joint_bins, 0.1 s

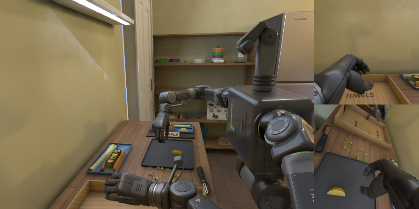R joints 65 76 -65 122 99 -63 -21, 354 -251 963, -8 -5 -100, 44 89 -8, 30, tips 15 24 125, 24 69 125, 6 70 125, -10 40 66, -21 39 59. L joints 42 69 -64 127 -25 -36 129, 487 181 1003, 58 -58 -57, -79 -22 -58, 29, tips 15 -25 125, 21 -69 126, 4 -69 125, -12 -70 121, -27 -72 109. Torso joints 307. Base. Camera 334 699 1404, 6 -96 -26, -100 -5 -2

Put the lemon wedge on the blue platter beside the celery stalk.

126 133 129 132 135 125 115 79 128 128 128 128 128 128 128 128 128 128 128 128 128 128 128 128 128 128 128 128 128 128 78 128 128 128 128 128 128 128 128 128 128 128 128 128 128 128 128 128 128 128
